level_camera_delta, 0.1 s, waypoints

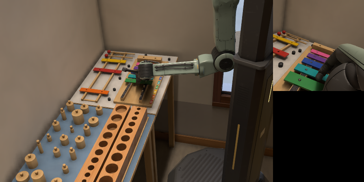R -67 1019 1460, -27 91 30, 30 -22 93, 16, tips 19 32 149, 21 81 150, 8 54 76, -13 51 68. Base. Camera 1814, -5 60 80, 100 8 0

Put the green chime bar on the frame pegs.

R490485510501500500505t500496500i499504500m500499503r500499502 B501500500
